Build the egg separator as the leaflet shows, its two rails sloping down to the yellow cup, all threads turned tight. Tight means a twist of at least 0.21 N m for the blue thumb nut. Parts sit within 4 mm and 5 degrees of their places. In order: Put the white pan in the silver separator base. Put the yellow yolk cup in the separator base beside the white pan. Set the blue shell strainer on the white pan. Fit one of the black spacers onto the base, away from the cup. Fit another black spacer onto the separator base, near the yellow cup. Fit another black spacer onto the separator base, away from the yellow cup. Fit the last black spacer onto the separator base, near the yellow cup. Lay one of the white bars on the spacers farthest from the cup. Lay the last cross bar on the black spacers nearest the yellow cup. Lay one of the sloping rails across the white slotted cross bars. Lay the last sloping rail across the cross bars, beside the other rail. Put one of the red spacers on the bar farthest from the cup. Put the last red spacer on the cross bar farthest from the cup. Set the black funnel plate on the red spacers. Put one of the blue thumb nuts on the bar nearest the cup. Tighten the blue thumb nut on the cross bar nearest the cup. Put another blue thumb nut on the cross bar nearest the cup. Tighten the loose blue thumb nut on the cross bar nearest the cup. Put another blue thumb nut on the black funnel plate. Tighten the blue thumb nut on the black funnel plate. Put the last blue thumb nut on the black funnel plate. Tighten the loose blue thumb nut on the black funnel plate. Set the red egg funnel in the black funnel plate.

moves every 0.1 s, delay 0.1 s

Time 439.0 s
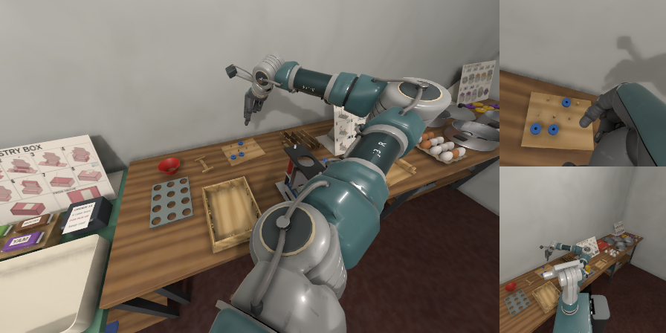C545 R492585401479597491493508599028t515517625i515577625m506543574r490540566l479539559e571539326 E435545

R481513518494519497500
R484507512496519499500
R487504510498519500500
R488504509498519500500
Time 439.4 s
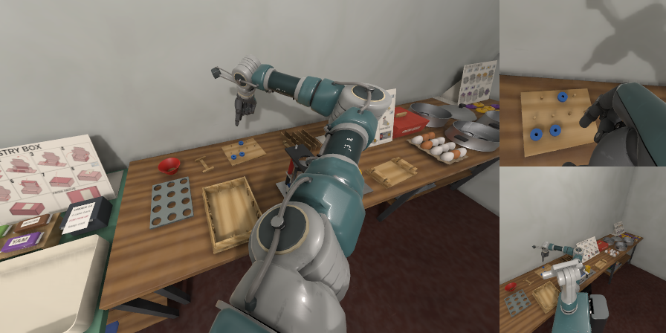C546 R485591408479597487519517597028t515517625i515577625m506543574r490540566l479539559e558545338 E435545

R488502509498519501500
R488501508499519501500
R489500507499520501500
R489500506499520501500
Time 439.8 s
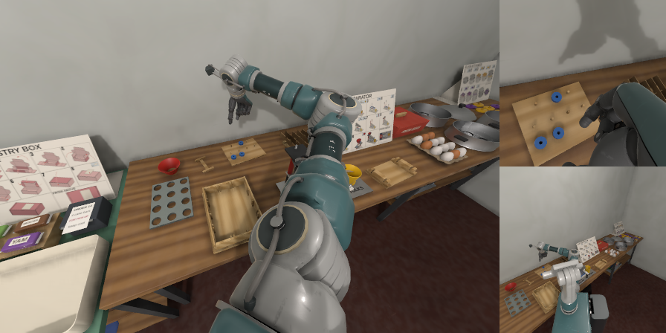C546 R480592413475596491544519588028t515517625i515577625m506543574r490540566l479539559e549552344 E435545

R489500506499519501500
R489500506499519501500
R489501506499519501500
R489502506499519501500
